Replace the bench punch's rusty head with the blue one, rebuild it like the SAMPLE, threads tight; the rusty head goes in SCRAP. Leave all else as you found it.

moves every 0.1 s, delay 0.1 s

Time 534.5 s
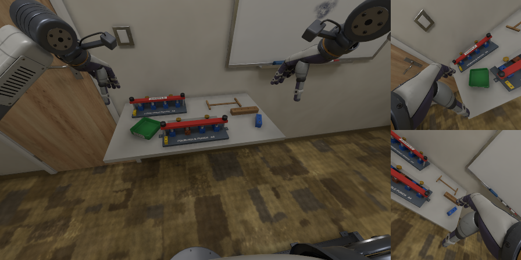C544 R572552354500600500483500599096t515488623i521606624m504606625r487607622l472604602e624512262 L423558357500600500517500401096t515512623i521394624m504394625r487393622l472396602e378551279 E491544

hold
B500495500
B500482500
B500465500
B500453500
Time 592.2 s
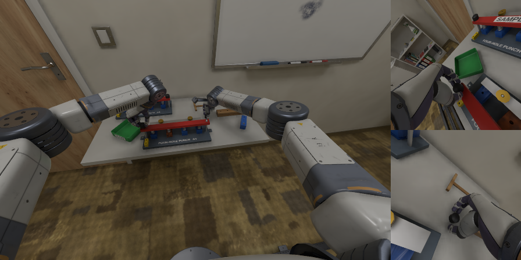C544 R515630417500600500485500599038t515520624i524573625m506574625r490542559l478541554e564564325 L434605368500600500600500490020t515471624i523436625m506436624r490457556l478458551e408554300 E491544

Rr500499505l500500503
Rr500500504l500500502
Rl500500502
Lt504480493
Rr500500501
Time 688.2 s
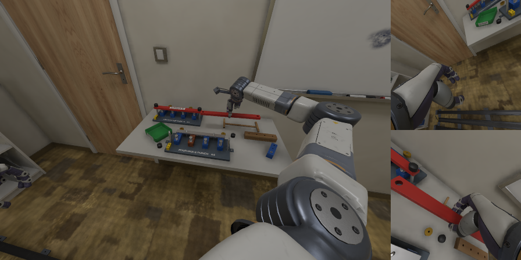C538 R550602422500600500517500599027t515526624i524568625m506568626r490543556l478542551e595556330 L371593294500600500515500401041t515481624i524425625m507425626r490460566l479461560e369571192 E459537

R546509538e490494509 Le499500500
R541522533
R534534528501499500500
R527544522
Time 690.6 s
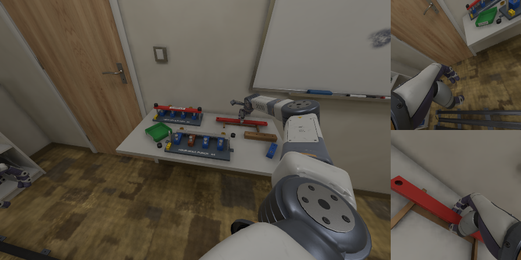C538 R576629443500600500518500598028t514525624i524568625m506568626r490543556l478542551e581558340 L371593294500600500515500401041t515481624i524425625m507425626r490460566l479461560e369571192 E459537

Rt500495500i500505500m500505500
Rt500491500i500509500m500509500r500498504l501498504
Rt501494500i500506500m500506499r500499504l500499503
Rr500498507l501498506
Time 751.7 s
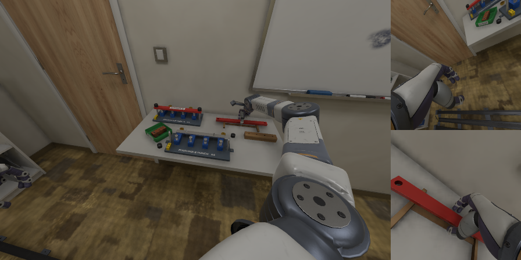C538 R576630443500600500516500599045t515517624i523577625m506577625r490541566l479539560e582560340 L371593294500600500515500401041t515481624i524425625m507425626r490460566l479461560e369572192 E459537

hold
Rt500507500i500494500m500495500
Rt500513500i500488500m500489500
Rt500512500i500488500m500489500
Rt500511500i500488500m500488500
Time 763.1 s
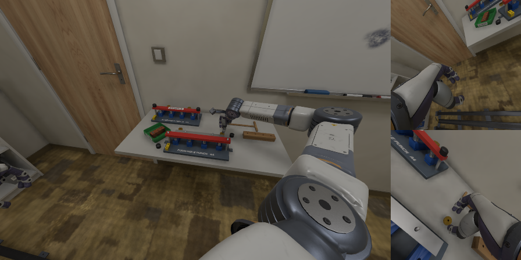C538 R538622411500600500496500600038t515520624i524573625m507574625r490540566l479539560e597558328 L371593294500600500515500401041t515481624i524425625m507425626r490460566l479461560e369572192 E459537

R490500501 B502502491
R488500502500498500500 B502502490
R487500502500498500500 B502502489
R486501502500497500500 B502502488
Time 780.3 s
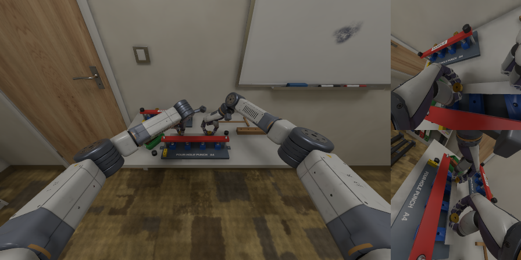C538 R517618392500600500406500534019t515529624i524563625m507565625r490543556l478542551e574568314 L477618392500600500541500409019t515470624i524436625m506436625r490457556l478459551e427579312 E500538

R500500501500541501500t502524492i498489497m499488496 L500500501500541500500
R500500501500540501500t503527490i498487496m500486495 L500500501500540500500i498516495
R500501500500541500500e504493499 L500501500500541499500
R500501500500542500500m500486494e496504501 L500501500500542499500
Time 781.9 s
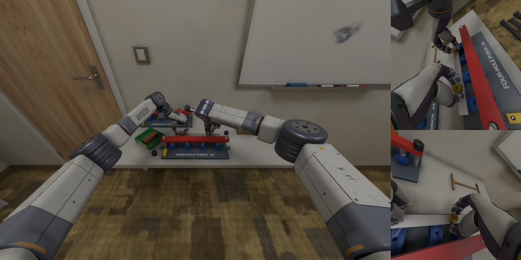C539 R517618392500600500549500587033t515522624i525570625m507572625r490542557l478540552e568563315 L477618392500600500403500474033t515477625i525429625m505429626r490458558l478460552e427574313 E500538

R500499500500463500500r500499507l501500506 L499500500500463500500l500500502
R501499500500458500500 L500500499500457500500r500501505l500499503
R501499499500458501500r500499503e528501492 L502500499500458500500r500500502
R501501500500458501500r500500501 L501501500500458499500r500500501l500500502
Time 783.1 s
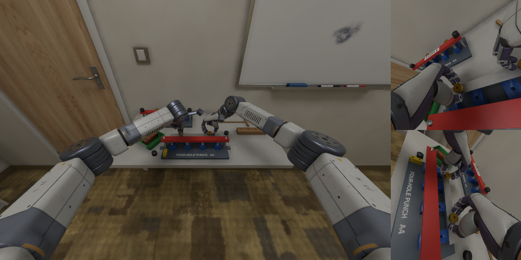C538 R517618393500600499411501546028t515525624i524569625m506568625r490540566l479539559e577570313 L477618392500600500529500404027t515474625i524432625m507433626r490460566l479461559e422576312 E500538

Rt500503500i500496500 L500500500500490501500t500495499i500502500m500502499
Rt500499500i500501500m500499500 Lt502486496i499505498m499506497r500500498l500500498
Rt501510498i499497499m500495498r500500498l500500499 Lt502480493i499507497m499508496r500500497
R500500501500504500500t502521493i499492497m500490495r500500497l500500497 L500500500500504500500t502482494r500500497l501500497
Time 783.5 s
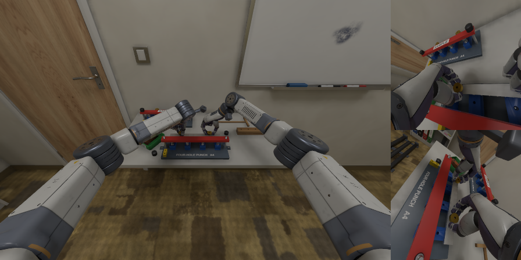C538 R517618392500600500403500526023t515527624i524565625m506565626r490540566l479539559e571570314 L477618392499600500549501413021t515471624i524435625m506436625r490460565l479461559e428576313 E500538

R501500501500519500500t503526490i498488496m500487494r500500497e524499495 L500499501500519499500t502480493i499508497m500509496r500500497e481498497
R500499500501534500500t502523492i499491497r500500497l501500497 L500499501499535499500t503477492i498511497m500511496r500500497l501499497
R500499500501541500500t501524492i499490497m499487495r500500497 L500499500500542500500t503475491i498512497m500511496r500500497
R500499500501542500500t501525491i499489497m499486495r500500497l501501498 L500499500500542500500t503474490i499513497m500512496r500500497l500500498
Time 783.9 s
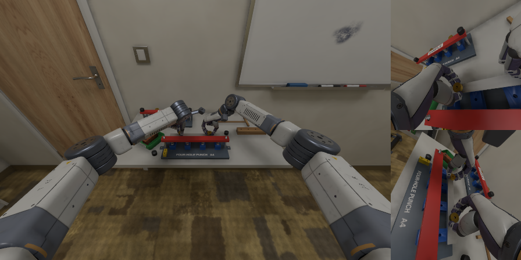C538 R517618393501600499413501549019t516530623i523563624m507564625r490540563l479539556e579569312 L477618392500600500527500404019t515470624i523435624m506437624r490460561l479461556e422576312 E500538

R500500500500542500500r500500497l500500498e512494496 L501499500500542499500t502473490i499513496r500499497l500500498
R500500500500543501500t502524491i498490497l500500498e501507499 L501500500500543499500t502475491l500500498
R500500500500544501500t502522492i498491497m499487494r500501497l500500498 L501500500500544499500t502478492i498511496m499510496r500499498l500499498e490495498
R500500500500545500500t502520494i498492498m499488495l500501498 L501500500500544500500t502481494i499508498m499508497
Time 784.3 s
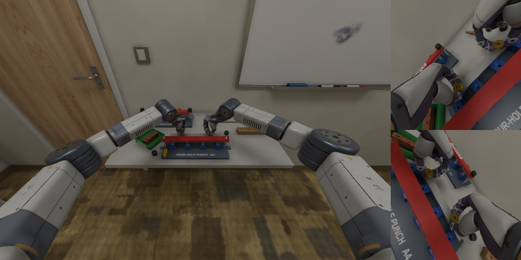C538 R517618392501600500454501589018t515530624i524563624m506564625r490540559l479540553e585568310 L477618392500600500468500405019t515470624i524436625m507437625r490459558l479460553e413576308 E500538

R500500500500544500500t502518494i499493498m500489495 L501500500500544500500t501484495i499506498m499506497r499499499l500499499
R501500501500545500500t501512497i499495499m500492497r500501499l500501499 L501500500500545500500t501485496m500505498l500499499
R501500500500546500500t501514496m500491496l500501499 L501500500500546500500t501486496r500499499
R501500500500537500500t501508498i499497499m500495498 L501500499500537500500t500493498i500503499m500503499
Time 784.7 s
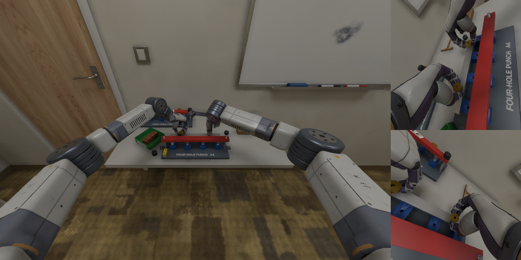C538 R517618393500600500516500599019t515529624i524563625m506564625r490541557l478541551e577568313 L477618392500600500418499442019t515470624i524435625m506437625r490458557l478459551e416575310 E500538

R500500500500520500500t500501500i500500499m499500500r500499500l500499501 L501500499500520500500t500499500i500500501m500501500r500501500l500501501
Rt500499500i500502500m500502500l500499501 L501499499500508500500t500502500i500498500m500498500r500501501
R501499499500502499500t500497500i500504500m500504500 L501498499t500503500i500496500m500496500
R500498500t500494500i500507501m500507500r500499502l500500502 Lt500506500i500493500m500492500r500500502l501500502
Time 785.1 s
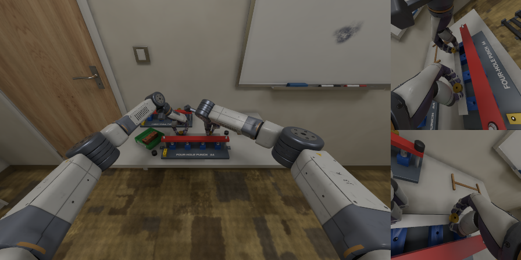C539 R517618393500600500548500588022t515527624i524564625m506565626r490541557l478541552e568569315 L477618392500600500404500473023t515473625i524435625m506436625r490459557l478459552e426573313 E500538

R500498500500500500500t500494500i500507501r500499504l500500503 L499498500i500496500r500501504l500500503
R499498500499490500500t500497500i500504500m500503500r500499504l501499503e510495498 L498499500500490501500i500498500l500501503
R500499500499473500500i500501500r499501505l501498503 L499499500500473501500t500501500r500500506l501502503
R500499500500461500500l501498503 L500500500500461500500l501502503e463505489
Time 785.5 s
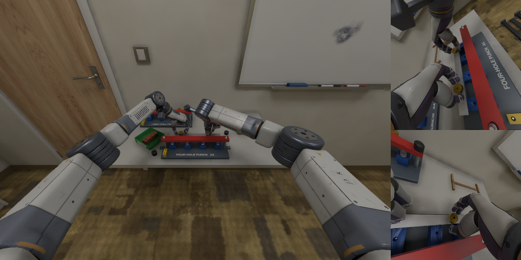C539 R517617392500600500545500589035t515522624i523572626m506572626r491540560l478540555e569568315 L477617392500600500405500470035t515478625i524429625m506429625r490460560l478460554e425573313 E500538

R501500499500457501500r500501503 L501500499501457499500t500499500
R501501500500457501500r500500502l500500502 L501500499501457499500r500500502l500500502
R501501500500458501500r500500502 L501501500500458500500
R500501500500458500500e513502495 L500501501500458500500
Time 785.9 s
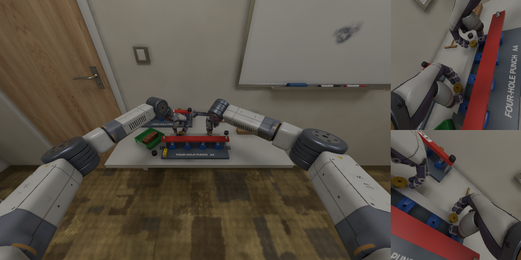C538 R517617392501600499489501599035t515522624i523572625m506572626r490540564l479538558e581568312 L477617392499600500436500423035t515478625i524429625m506428625r490460565l479462558e412574309 E500538

R500501501500457500500l500501501 L500501500500457500500l500499501
R500500501500458501500 L500500500500457499500
R500501500500458501500 L501501501500458499500
R501501500500458500500t500505500i500495500m500495500 L501501501500458500500t500494500i500504500m501505500e529498509
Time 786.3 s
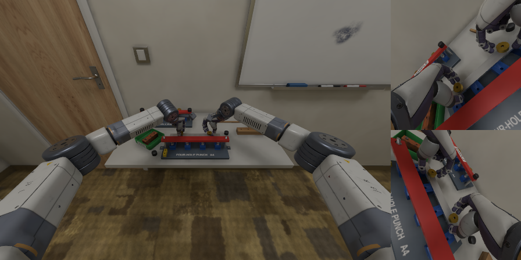C538 R517618393501600499435501576035t515522624i523572625m506572626r490541566l478539559e583570311 L477618392500600500491500400034t515478625i524429625m506428625r490460566l478461559e414573310 E500538

R500501500500457500500 L500501500500457501500
R499501500501466501500i500494500m500494500 L500500500500466501500t500494500i500504500m500505500
R499501500501482501500t500504500i500495500m500495500 L500501500500482500500t500496500i500504500m500505500
R501500500t500502500i500499500m500499500 Lt501497499i500501500m500501500
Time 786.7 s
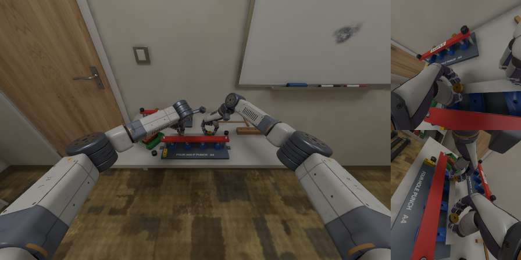C539 R517618392500600499405500530026t515526624i524567626m506567626r490541566l478539559e572571314 L477618392500600501545501411025t515473625i524433625m507433625r490460566l478461559e426573313 E500538

Rt501510498i499496499m500496498r500500499l501500499 Lt501487496i499504499m500504498r500500498l501500499
Rt502520494i499491497m500492496r500500497l501500497 Lt502477492i499508497m499508496r500500497l501500497
R500500501500510499500t503526490i498487495m499488494 L500500500499510500500t503472489i498511496m499511495
R500500501500526499500r500500497l501500497 L499500500499526500500t503474490r500500497l501500497e475497495
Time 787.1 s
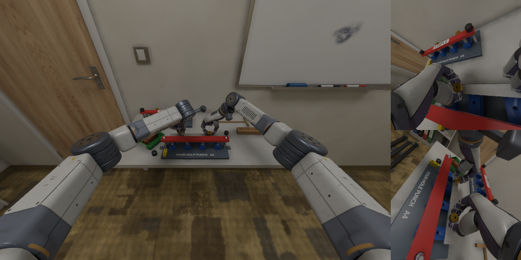C538 R517618392500600500403500526020t515529624i523564625m506564625r490541565l479539558e570571314 L477618392500600501549501413020t515471624i523436625m506435625r490460564l479461558e428573313 E500538

R500499500500538500500t502526490i498486495m499487495r500500497 L499500500500539500500t502474490i499511496m500512495r500500497
R500499500501543501500l500501498e532493492 L499500501500543500500r500500497l500500498
R499500500501543500500r500500497l500500498e519497494 L499500501500543500500r500500497l500500498
R500500500500543500500t502525491i498487496l500500498e506508496 L499500501500543499500i498511497l500500498
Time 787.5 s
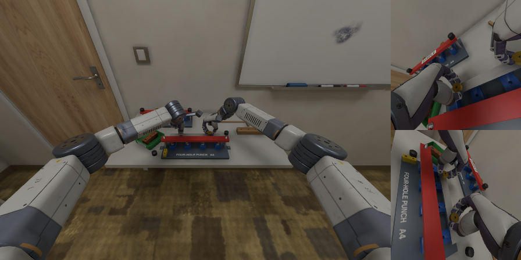C538 R517618392501600500425501566019t516529624i524563625m505563625r490540561l479540555e582571311 L477618392499600500505500400019t516470624i524436624m506436624r491460561l479461555e417573311 E500538

R500500501500544501500t502524491i498488496m500488495r500501497l500501498 L500500501500544499500r500499497l500499498
R501500501500544500500t502522493i498489497l500501498 L500500501500545499500e494498498
R501499501500543500500t501518494i499491497m501490496r500501498 L500500501500544499500
R501500501500543500500t501513496i499493498m501492497r500501498l500501499 L500500501500543499500t501474490r499499499l500499499
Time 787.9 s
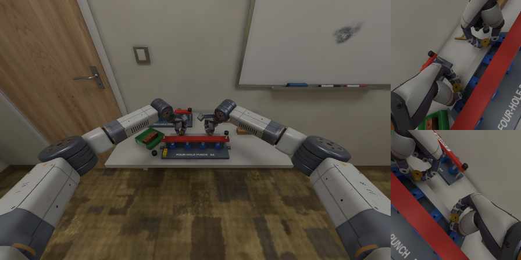C538 R517618392500600500476500597019t515530624i524563625m505564625r490541558l478541552e582573311 L477618392499600500447499415019t516470624i523436625m506436624r491459557l479460552e412573309 E500538

R501500501500544500500i499494498m500493497 L500500501500543500500
R501500500500543500500t501510498i499495499m499494498 L500500501500543500500t500478492i499509497m499510496
R501500500500531500500t500505499i500498499m500498499e473494507 L501500500500531499500t500491498i499504499m500504499
R501500500500514500500t500500499i500501500m500501500r500499501l500499500 L501500500500515499500t500501500i500499500m500499500r501501500l500501501
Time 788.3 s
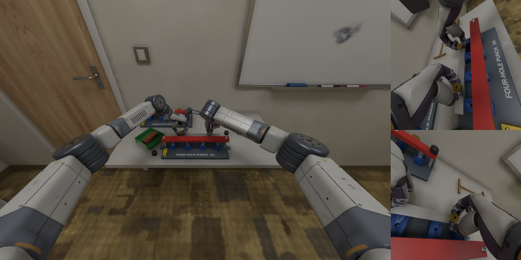C538 R517618393500600500537500593020t515529624i524563625m506564625r490542556l478542551e571573314 L477618392499600500408499461019t516470624i524436625m506436624r490459557l478459551e421573312 E500538

R501499500500504500500t500498500i500503500m500503500 L501499500500505500500t500502500i500497500m500497500
R500499500500502500500t500496500i500505500m500505500 L501499500500502500500t500504500i500495500m500495500
R500498500t500495500i500507500m500506500r500500503l501499503 L501498500t500506499i500494500m500494500r500501502l501501502
R499498500499498500500r500499504 L500498500500498500500t499506500i500496501m500496501r499499505l501501504
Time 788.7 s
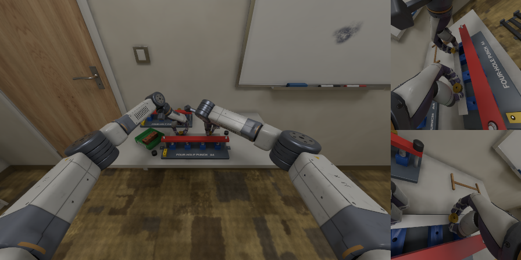C538 R517618393500600500549500587026t515525624i524566625m506567625r490541557l478541551e567572314 L477618392500600500403500474026t516474624i524433625m506433624r491459557l478460552e426572313 E500538

R500499500499484500500t500498500 L500499500500485501500t499503500r499500505l500501503
R500500500500468500500r500500505l500499505 L499500500500469501500r500501504l500500502
R500500499500459500500r500500504e535501492 L500500499500459500500r500501503l500500502e463502488
R500499499500457500500r500501503 L501499499501457499500
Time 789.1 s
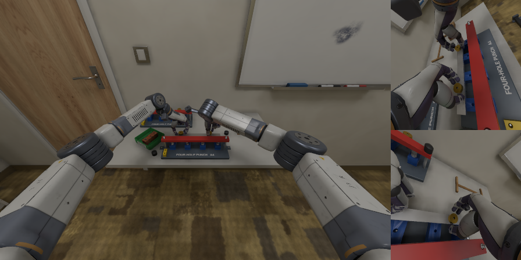C539 R517618393500600499530500595035t515522624i524571625m506571625r490540562l479539555e572572313 L477618392499600500411499455035t515479624i524429626m506428625r490460562l478461556e419573311 E500538

R500500500500458500500r500500502l501500502 L501500500501458499500r500500502
R500501500500458501500 L500501500500458499500r500500502l500500502
R501501501500458501500l500500501 L500501500500457499500
R501501500500458501500 L500501501500457500500r500499501e511494505
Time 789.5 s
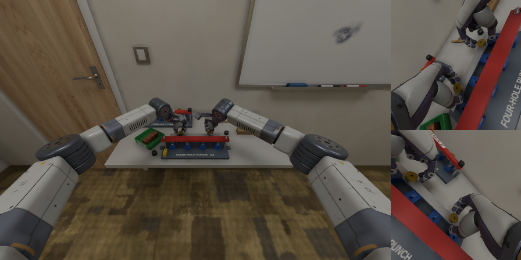C538 R517618392501600499470501596035t515522624i524571625m506571625r490540565l479539559e582572311 L477618392499600500452500412035t515478624i524429626m506428625r490461565l478461558e411571309 E500538

R500501500500458501500 L501500501500457500500l501500501
R500501501501457501500t500503500i499497500m500497500 L501500501500457500500t500497500i500504500m500504500
R500501501501457500500t500504500i499496500m500495500 L500501500500458500500t500495500i500506500m500505500e529496509
R500501500500458500500t500504500i500496500 L500501500500459500500i500506500m500505500
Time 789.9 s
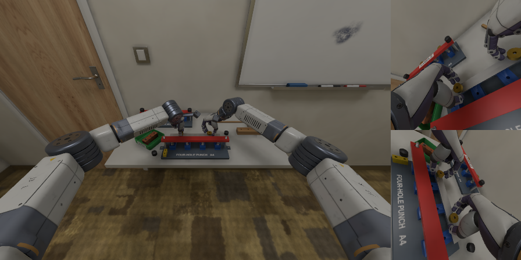C538 R517618393500600499422501562033t515522624i524571625m506571625r490540566l478539560e581574311 L477618392500600500510500401033t515478624i524430626m506429625r490460566l479461559e417570311 E500538

R499500499500471500500t500504500i500496500m500495500 L500500500500471500500t500496500i500505500m500505500
R499500499501487500500i500496500m500496500 L500500500499487500500t500497500
R500500500t500499500i500499500m500499500 Lt500496501m500500499
Rt501507498i500498499m500497498r500500499l501500499 Lt501493498i499505498m500504498
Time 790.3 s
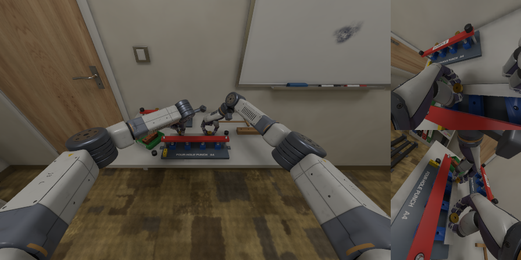C539 R517618392500600500403500526024t515526624i524565625m506565625r490540566l478539560e570573314 L477618392500600500549500413023t515473624i524436626m506435626r490460566l479461560e427569314 E500538

R500500500500502500500t501512497i499496499m500495498r500500497l501500497 L500501499500501500500t501483495i498510497m500509497r500500497l500500498
R500500500500515500500 L500501500500514500500t502479492i498513495m500512495
R500500500500532500500t501513497i499495499m500495498r500500497l501500497e533503492 L500501500500532500500t502479493i498513496r500500497l501500497
R500500500500542500500t501515496i499494498m499494498r500500497l501500497 L500500499500543500500r500500497
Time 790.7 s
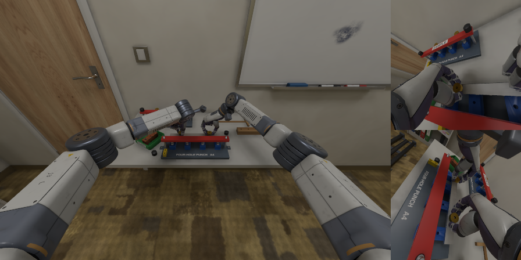C539 R517618392500600500406500533021t515528624i523564625m507564625r491540563l479539557e573573313 L477618392500600500543500410019t516471624i523437625m506436625r490460564l479461558e425569313 E500538

R500500500500544500500t502517495i499493498m499493497e524502492 L500500499500545500500t501478492m499511496l501499497
R499500500500545500500t502520493i499491497m499491496r499500497l500500498e510513493 L500501499500545500500t500480493m499510496r500500497
R500500500500545501500t503523492i499489497m500490496l500500498 L500501500500544499500t500482493i498511496r500500497l500500498e482498494
R500500500500545501500i499489496m500489495r500501497l500501498 L500500500500544499500t500483494m500509496l500500498
